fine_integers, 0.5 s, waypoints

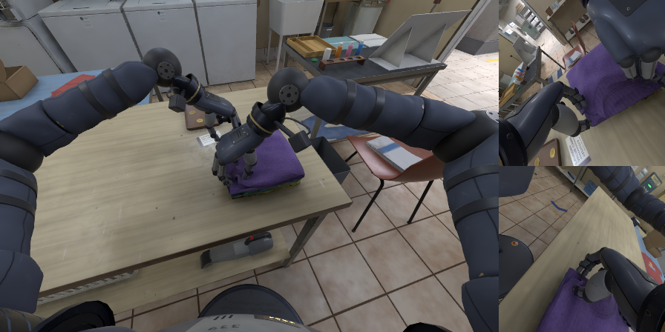R 390 49 945, -1 0 -100, -32 95 0, 25, tips 15 27 124, 23 67 125, 6 66 126, -10 40 65, -21 39 59. L 538 101 943, -1 0 -100, -32 95 0, 25, tips 15 -27 125, 23 -66 125, 6 -66 125, -10 -41 65, -21 -39 59. Base. Head 3 50. Camera 127 4 1303, 64 3 -77, 5 -100 0
39004,4861,94475,5060,-30961,-63,2463,1502,2682,12436,2328,6676,12495,604,6614,12552,-983,4035,6529,-2149,3868,5946,53784,10111,94315,5065,-30948,-20,2472,1527,-2664,12470,2342,-6632,12504,642,-6641,12506,-999,-4060,6540,-2150,-3945,5890,0,0,0,540,8739

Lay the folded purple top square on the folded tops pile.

38993,4847,95368,5063,-30964,-67,2458,1499,2699,12437,2325,6679,12493,621,6625,12591,-985,4045,6549,-2125,3869,5948,53765,10102,95191,5054,-30948,-29,2449,1525,-2677,12471,2349,-6673,12484,641,-6622,12499,-1000,-4053,6651,-2119,-3951,5879,2,0,-6,543,8739
